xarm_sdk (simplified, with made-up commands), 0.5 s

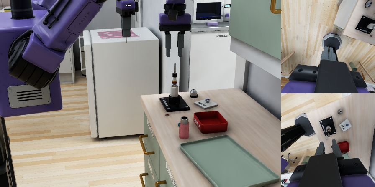R 499 -81 191, 0 0 -100, 96 -27 0, 28. L 403 158 217, 0 0 -100, 0 -100 0, 5. Base. Camera 90 -1077 467, 26 89 -36, 96 -29 -2
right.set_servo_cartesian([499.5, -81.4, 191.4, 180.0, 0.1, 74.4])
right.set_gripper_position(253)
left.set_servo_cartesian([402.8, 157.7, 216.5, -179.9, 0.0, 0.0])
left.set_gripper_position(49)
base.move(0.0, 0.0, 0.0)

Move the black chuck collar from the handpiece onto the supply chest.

right.set_servo_cartesian([508.2, -70.2, 126.8, 179.9, -0.1, 74.4])
left.set_servo_cartesian([402.9, 157.2, 216.6, -179.9, 0.0, 0.0])
left.set_gripper_position(0)
base.move(0.1, 0.0, 0.0)
